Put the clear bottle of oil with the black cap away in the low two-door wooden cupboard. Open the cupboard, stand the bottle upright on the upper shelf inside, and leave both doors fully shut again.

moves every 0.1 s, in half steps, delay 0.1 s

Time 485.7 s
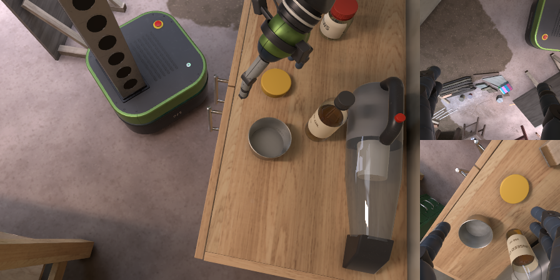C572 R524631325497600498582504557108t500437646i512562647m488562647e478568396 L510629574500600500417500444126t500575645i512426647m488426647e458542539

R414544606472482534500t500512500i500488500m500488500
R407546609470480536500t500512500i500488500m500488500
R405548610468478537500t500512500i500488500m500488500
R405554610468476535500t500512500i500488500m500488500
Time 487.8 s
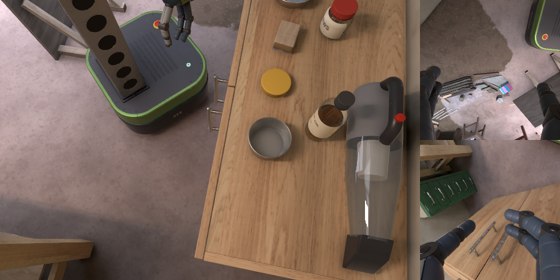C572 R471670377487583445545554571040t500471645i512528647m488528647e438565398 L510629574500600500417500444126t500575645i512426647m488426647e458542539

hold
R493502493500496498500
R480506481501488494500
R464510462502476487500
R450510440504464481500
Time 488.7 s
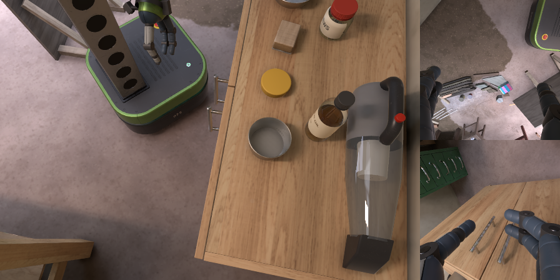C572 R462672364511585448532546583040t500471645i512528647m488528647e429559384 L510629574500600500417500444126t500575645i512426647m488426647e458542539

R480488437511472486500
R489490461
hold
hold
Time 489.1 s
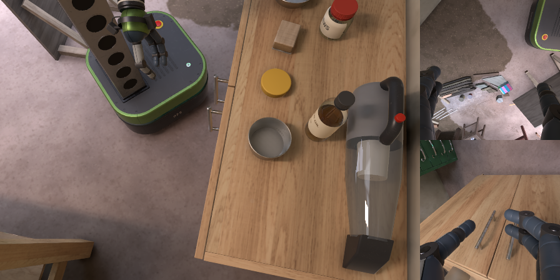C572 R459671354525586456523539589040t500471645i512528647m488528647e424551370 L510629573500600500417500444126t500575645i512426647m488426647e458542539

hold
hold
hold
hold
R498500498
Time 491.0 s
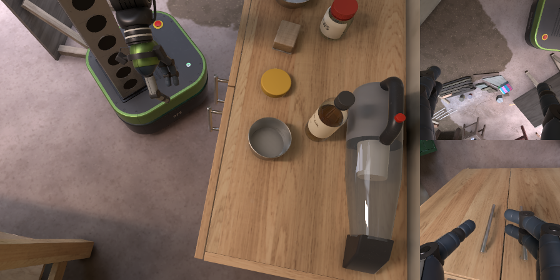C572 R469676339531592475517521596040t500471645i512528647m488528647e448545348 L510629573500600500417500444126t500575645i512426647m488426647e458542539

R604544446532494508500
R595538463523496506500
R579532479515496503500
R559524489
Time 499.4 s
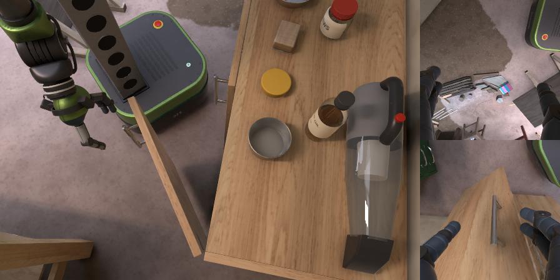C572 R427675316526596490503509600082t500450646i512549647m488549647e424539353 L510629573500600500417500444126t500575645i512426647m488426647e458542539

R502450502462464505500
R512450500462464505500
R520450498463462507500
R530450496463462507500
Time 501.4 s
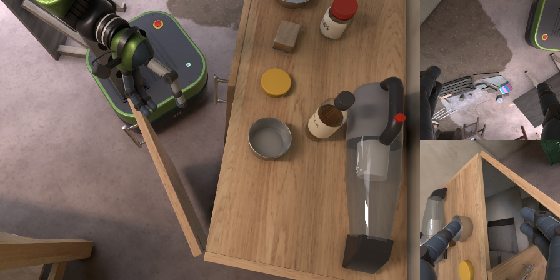C572 R474637313545563437425565512082t500450646i512549647m488549647e428528340 L510629573500600500417500444126t500575645i512426647m488426647e458542539

R608468520461462509500
R608472524463464509500
R609476528463464509500
R610480532463462509500
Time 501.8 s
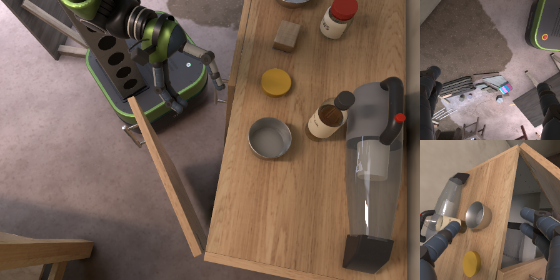C572 R493632317555552435421559481082t500450646i512549647m488549647e444528334 L510629573500600500417500444126t500575645i512426647m488426647e458542539

R610486534463462509500
R611490536463462511500
R611496536463462511500
R612504531464464513500
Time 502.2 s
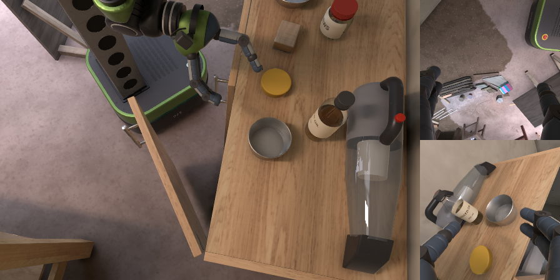C572 R511630322565543438425548455082t500450646i512549647m488549647e460530333 L510629573500600500417500444126t500575645i512426647m488426647e458542539

R611512526464466515500
R605518517466470515500
R587518508472476514500
R563516500480484510500
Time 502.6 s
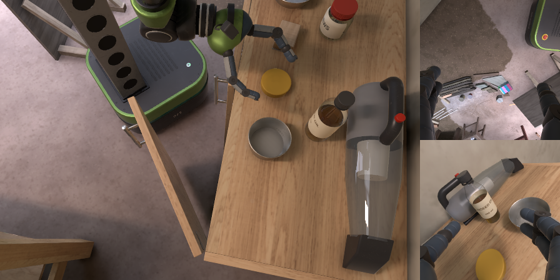C572 R526632325572538441430534437082t500450646i512549647m488549647e473531334 L510629573500600500417500444126t500575645i512426647m488426647e458542539

R536508499489490508500
L496498501
R504500499
hold
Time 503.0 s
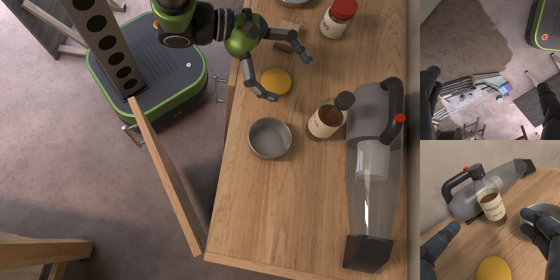C572 R533634325573537443433526431082t500450646i512549647m488549647e481532336 L510629573500600500417500444126t500575645i512426647m488426647e458542539

hold
hold
R504502497496498501500
R511508492493496503500
R523520481485494509500
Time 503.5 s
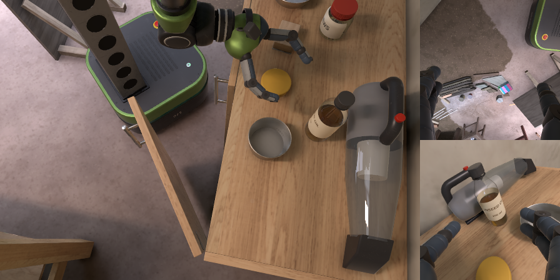C572 R533634325573537443433526431082t500450646i512549647m488549647e482532336 L510629574500600500417500444126t500575645i512426647m488426647e458542539

R536530473480490514500
R548540462475488519500
R557544457474488521500
R562544451477488519500
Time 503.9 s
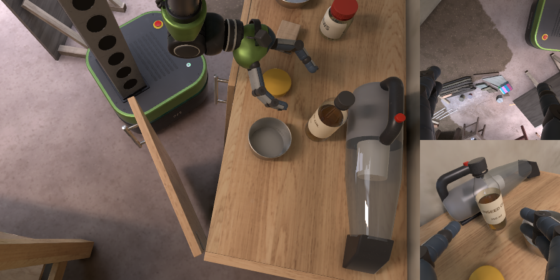C572 R538638321574537443435515426082t500450646i512549647m488549647e485534339 L510629574500600500417500444126t500575645i512426647m488426647e458542539

R564542449483492516500
R560536452
R553530457495498505500
R541520468
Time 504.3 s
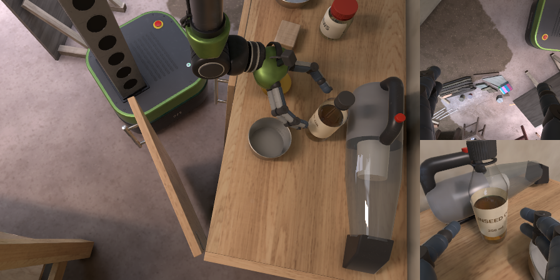C572 R548645314573537443438501421082t500450646i512549647m488549647e490540346 L510629573500600500417500444126t500575645i512426647m488426647e458542539

R528512476
hold
hold
hold
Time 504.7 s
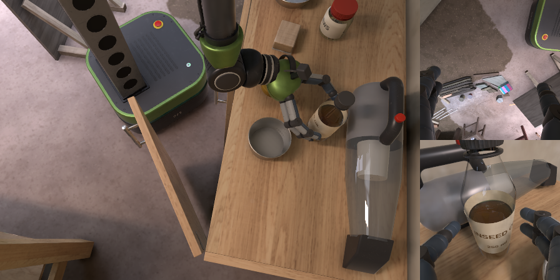C572 R554648309573537443439500421082t500450646i512549647m488549647e490546352 L510629574500600500417500444126t500575645i512426647m488426647e458542539

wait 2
Rt500505500i500495500m500495500
R498498500
Rm500495500
Rt500505500i500495500m500495500
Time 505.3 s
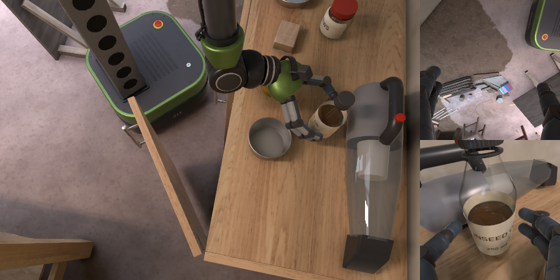C572 R554648309573537443439500421076t500453646i512546647m488546647e490546352 L510629574500600500417500444126t500575645i512426647m488426647e458542539

Rt500505500i500495500m500495500
Rt500505500i500495500m500495500
Rt500505500i500495500m500495500
Rt500505500i500495500m500495500
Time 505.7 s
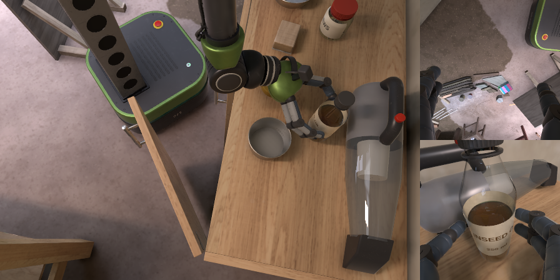C572 R554648309573537443439500421065t500459646i512540647m488540647e490546353 L510629574500600500417500444126t500575645i512426647m488426647e458542539

Rt500505500i500495500m500495500
Rt500505500i500495500m500495500
Rt500505500i500499500m500495500
Rt500505500m500499500
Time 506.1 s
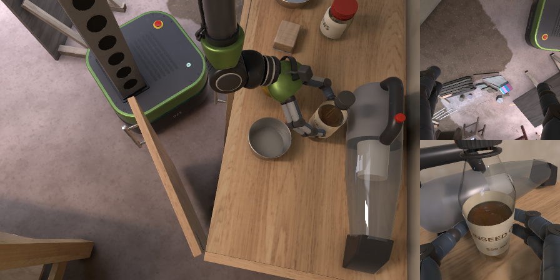C572 R554648309573537443439500421054t500464646i512535647m488535647e490546353 L510629574500600500417500444126t500575645i512426647m488426647e458542539

Rt500506499i500495499m500496499
Rt500518495i500484497m500485497
Rt500530489i500474493m500475493
Rt500533486i500472492m500472492
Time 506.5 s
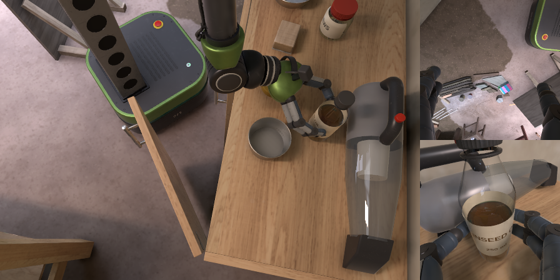C572 R554648309573537443439500421050t500468645i512534647m488534646e490546353 L510629574500600500417500444126t500575645i512426647m488426647e458542539

Rt500533487i500471492m500471492
Rt500532487i500470491
R498496500
R498494500
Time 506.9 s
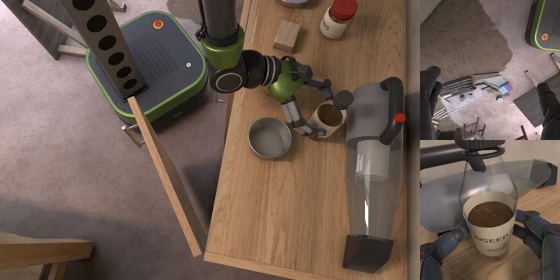C572 R554648309573537443439500421047t500470644i512534646m488534646e490546353 L510629574500600500417500444126t500575645i512426647m488426647e458542539

R498486500
R498472500
R494458503
R489444506
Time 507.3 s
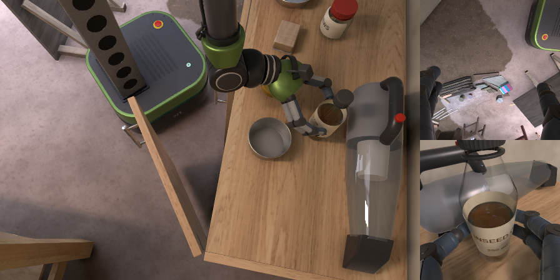C572 R554647309573537443439500421047t500470644i512534646m488534646e491544351 L510629573500600500417500444126t500575645i512426647m488426647e458542539

R476442521500502500500
R459444539500506500500
R438456561500510500500
R419468579500512500500
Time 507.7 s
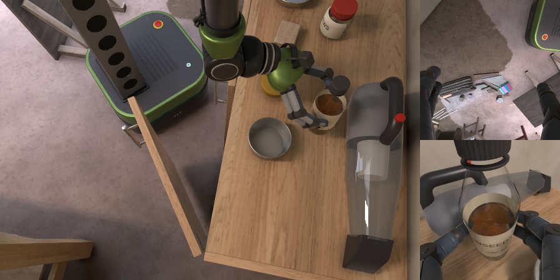C572 R552639311573537442438500422047t500470644i512533646m488534646e494533341 L510629573500600500417500444126t500575645i512426647m488426647e458542539

R402480586500516500500
R391486580498520498500
R383492559498526498500
R378494532500532498500
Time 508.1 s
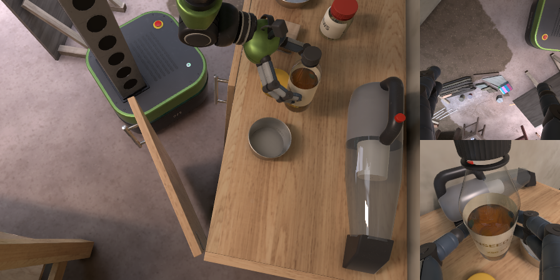C572 R538635323568538437432500427047t500470644i512533646m488534646e491529336 L510629574500600500417500444126t500575645i512426647m488426647e458542539

R372496502500538500500
R366496479500544500500
R363498465500548500500
R361498457500550500500t500531488i500472492m500470491
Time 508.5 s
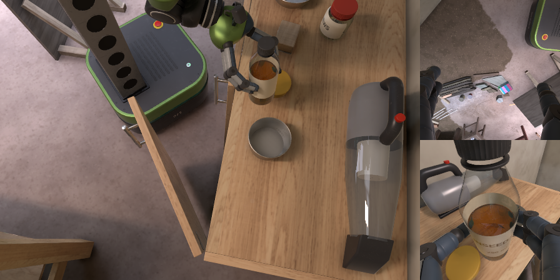C572 R519635325555537425419500441047t500470644i512533646m488534646e477531334 L510629573500600500417500444126t500575645i512426647m488426647e458542539

R367498456500548500500
R376498459500546500500
R396498467500538500500
R422498476500528500500
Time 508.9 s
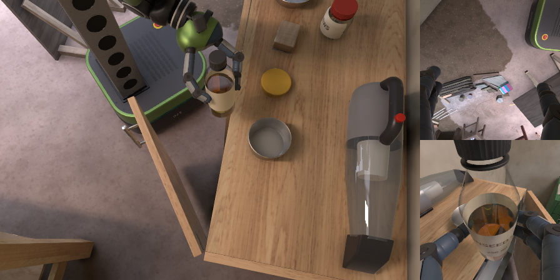C572 R498635318534537414407500463047t500470644i512533646m488534646e461532334 L510629573500600500417500444126t500575645i512426647m488426647e458542539

R448498485500518500500
R472498491
hold
hold
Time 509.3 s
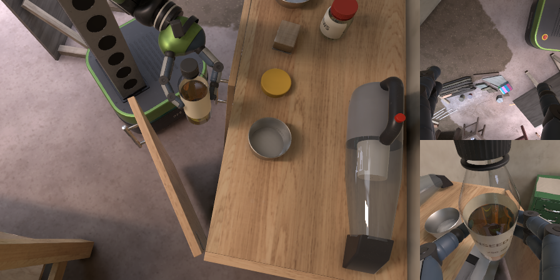C572 R488635315523537410403500475047t500470644i512533646m488534646e454532335 L510629573500600500417500444126t500575645i512426647m488426647e458542539

R496498501498502500500
hold
hold
hold
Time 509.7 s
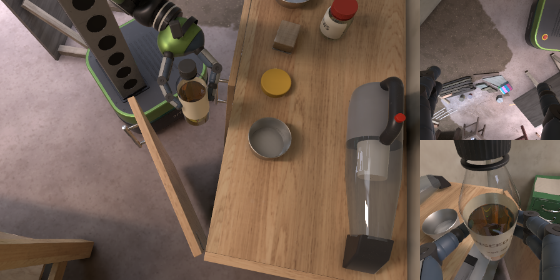C572 R487635315522537410403500476047t500470644i512533646m488534646e454532335 L510629573500600500417500444126t500575645i512426647m488426647e458542539

R498500500 L496500501
R498504500e500506498 L496506501e500506500
R498514500e500514498 L498514500e500516500
R498524500e500524498 L498524500e500526500
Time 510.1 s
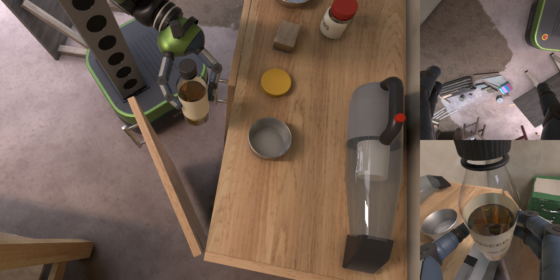C572 R487635315522537410403499476047t500470644i512533646m488534646e454532335 L510629573500600500417500444126t500575645i512426647m488426647e458542539

R498532500e500534498 L498534500e500536500
R498542500e500542498 L498544500e500544500
R496552501e498552500 L498554500e500552500
R496562501e498560502 L498562500e502554502
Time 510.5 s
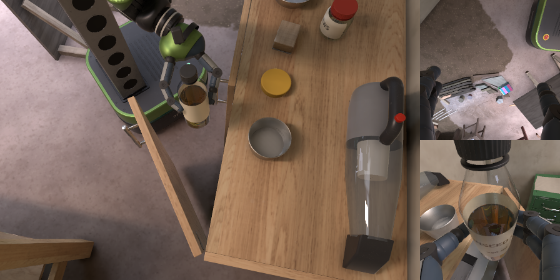C572 R487640315522537410403499476047t500470644i512533646m488534646e454537335 L510634573500600500417500444126t500575645i512426647m488426647e458547539

R496570501e499568506 L498570500e507552505
R498568502e501568506 L496568501e505552505
R498564502e501562504 L496564501e505554503
R498558500e500558500 L498558502e500556502
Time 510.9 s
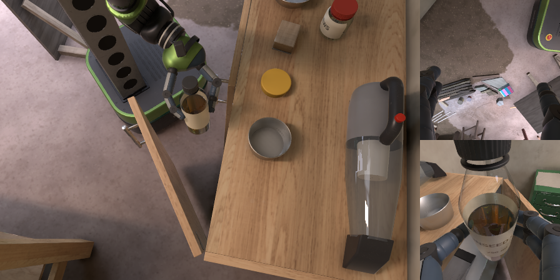C572 R487650315522537410403500476047t500470644i512533646m488534646e454547336 L510645573500600500417500444126t500575645i512426647m488426647e459555539

R498558500e500558500 L498560502e502556502
R498560500e500560500 L498560500e502558502
R498556500e500558498 L498558500e500560500
R498558500e500558498 L498558500e500560500
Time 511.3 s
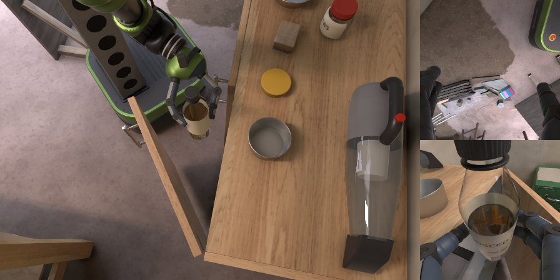C572 R487660315522537410403499476047t500470644i512533646m488534646e454557336 L510654574500600500417500444126t500575645i512426647m488426647e459564539

R498558500e500558498 L498560500e500560500
R498558500e500558498 L496560501e498562500
R496558501e498560500 L496560501e500560500
R496556501e498558498 L496558501e498560500
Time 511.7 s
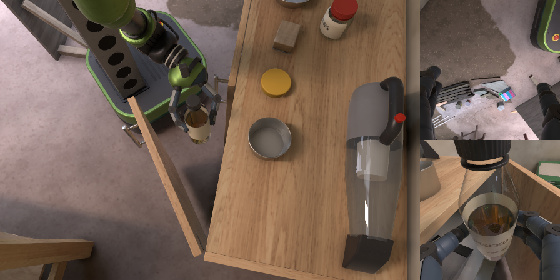C572 R487669315522537410403499476047t500470644i512533646m488534646e454566336 L510663573500600500417500444126t500575645i512426647m488426647e459573539

R496558501e498558500 L498560500e500558500
R498558500e500558498 L498558500e500560500
R498560500e500560500 L498560500e500560500
R498558500e500558498 L498558500e500562500
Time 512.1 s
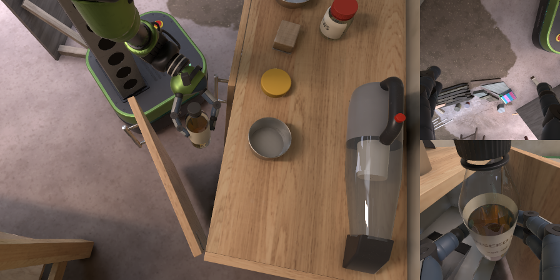C572 R487679315522537410403499476047t500470644i512533646m488534646e454578336 L510674574500600500417500444126t500575645i512426647m488426647e459585539

R498558500e500558498 L498560500e500562500
R498558502e500560498 L498560500e500562500
R498560500e500560500 L498560500e500562500
R498560500e500560500 L498560500e500560500
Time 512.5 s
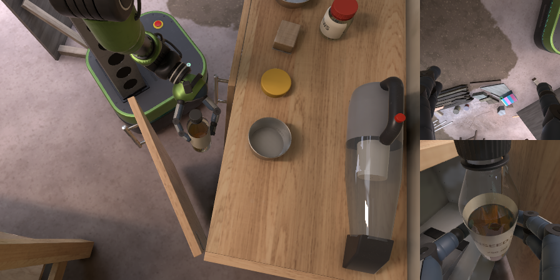C572 R487688315522537410403499476047t500470644i512533646m488534646e454585336 L510682574500600500417500444126t500575645i512426647m488426647e459592539

R498560500e500560500 L498560500e500560500
R498560500e500560500 L498562500e500560500
R498560500e500562500 L498562500e500560500
R498560500e500560500 L498562500e500560500
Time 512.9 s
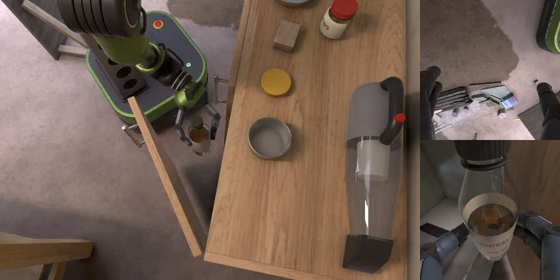C572 R487697315522537410403499476047t500470644i512533646m488534646e454594336 L510692574500600500417500444126t500575645i512426647m488426647e459601539

R498558500e500560500 L498558500e500562500
R498558502e500558498 L498558500e500560500
R498558502t500530489i500472491m500470490e500558500 L498558500e500560500
R498556500e500558498 L498558500e500560500
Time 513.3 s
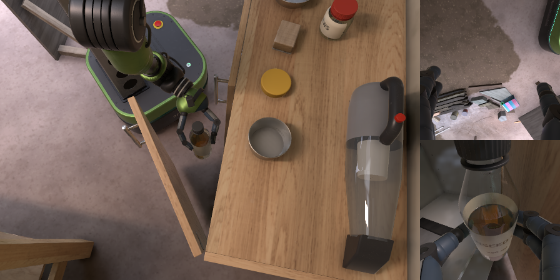C572 R487707315522537410403499476047t500470644i512533646m488534646e454604336 L510701574500600500417500444126t500575645i512426647m488426647e459611539

R498554500e499556496 L498556500e498564498
R498548500e498552492 L498550500e493570495
R498542500e498544492 L498542500e491564496
R498532500e499534494 L498532500e493548497
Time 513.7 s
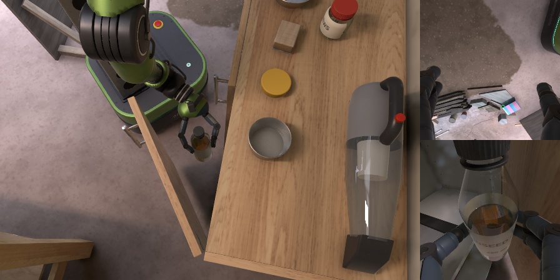C572 R487715315522537410403499476046t500470644i512532646m488534646e454613336 L510710573500600500417500444126t500575645i512426647m488426647e459621539

R498522500e500524498 L498522500e498530498
Le500514500
hold
hold
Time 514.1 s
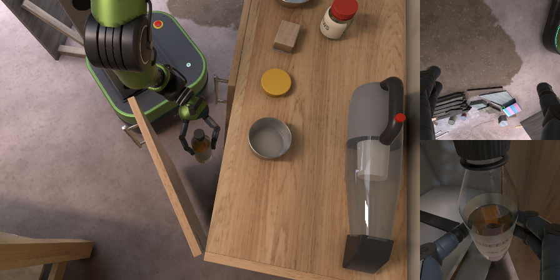C572 R487720315522537410403499476046t500470644i512532646m488534646e454617335 L510714574500600500417500444126t500575645i512426647m488426647e458627539

hold
R505502493502500500500
R515504481504500499500
R529510460508498500500
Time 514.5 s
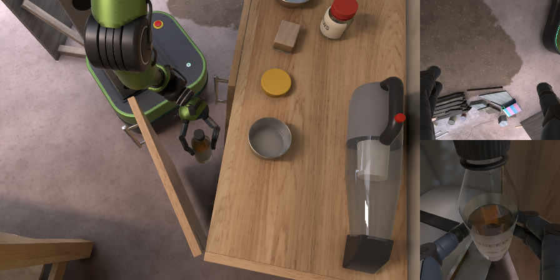C572 R487720315522537410403500476046t500470644i512532646m488534646e454618335 L510714574500600500417500444126t500575645i512426647m488426647e458627539

R543516439511498502500
R558522418513498504500
R569526403515498503500
R578526395513496502500
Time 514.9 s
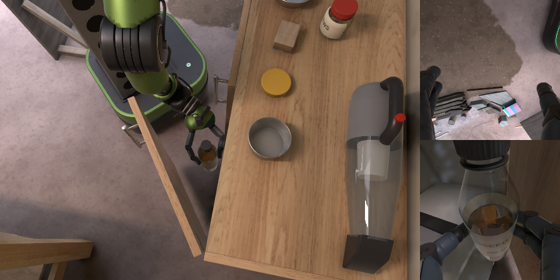C572 R493723307522541412403500475046t500470644i512532646m488534646e463616333 L510715574500600500417500444126t500575645i512426647m488426647e458627539

R583526392510496500500
R584524394506496501500
R582522399502496500500
R574522410500494500500
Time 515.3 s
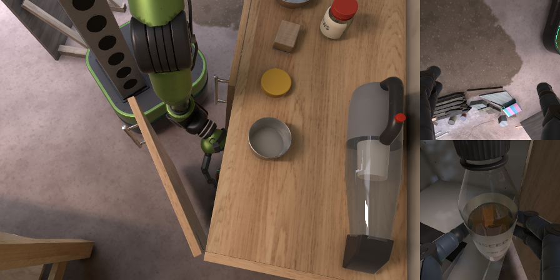C572 R506727290524547415404500474046t500470644i512532646m488534646e475615333 L510715574500600500417500444126t500575645i512426647m488426647e458627539

R561524425
R543526447
R527528468
R511528486
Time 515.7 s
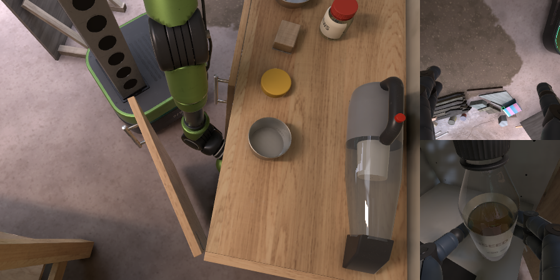C572 R516732277526547415404500471046t500470644i512532646m488534646e480622339 L510715574500600500417500444126t500575645i512426647m488426647e458627539

R503526495
R500520498
R498514500
hold
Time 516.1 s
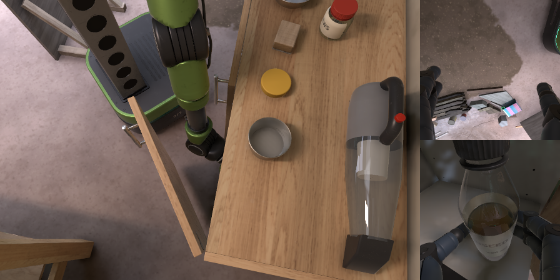C572 R518736275526546415404500471046t500470644i512532646m488533646e480629345 L510715574500600500417500444126t500575645i512426647m488426647e458627539

hold
L498498498
hold
hold
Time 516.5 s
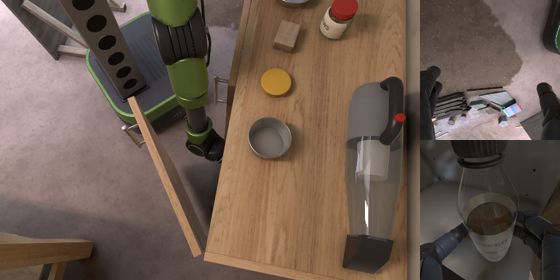C572 R518736275526546415404500471046t500469644i512532646m488533646e479630347 L510715574500600500417500444126t500575645i512426647m488426647e458627539

hold
Rt500524493i500480495m500478494
Rt500508499i500493499m500492499
Rt500499500i500501500m500501500
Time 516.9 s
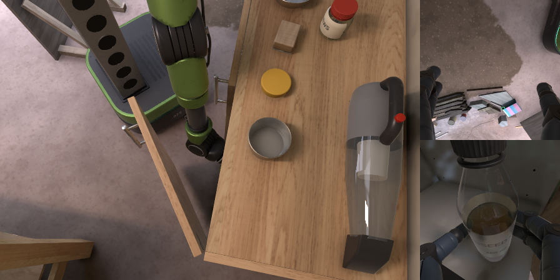C572 R518736275526546415404500471047t500469644i512532646m488533646e480630347 L510715574500600500417500444126t500575645i512426647m488426647e458628539

Rt500498500i500502500m500502500
Rt500498500i500503500m500503500
Rt500497500i500504500m500504500
Rt500487500i500512500m500512500
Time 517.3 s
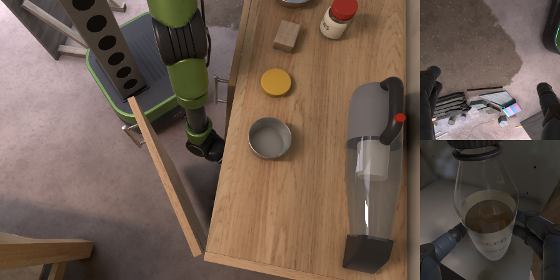C572 R518737275526547415404500471052t500466645i512534646m488535646e479630347 L510715573500600500417500444126t500575645i512426647m488426647e458628539

Rt500484501i500514501m500512501
Rt500488501
Rt500495500
Rm500502500
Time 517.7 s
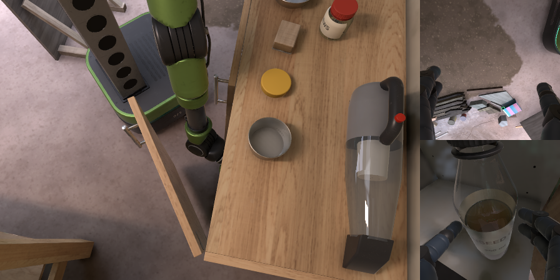C572 R518737276526547415404500471079t500451646i512547647m488547647e479630347 L510715574500600500417500444126t500575645i512426647m488426647e458628539

hold
R498498502
R494496513
R489492529
R478488555
R462482579
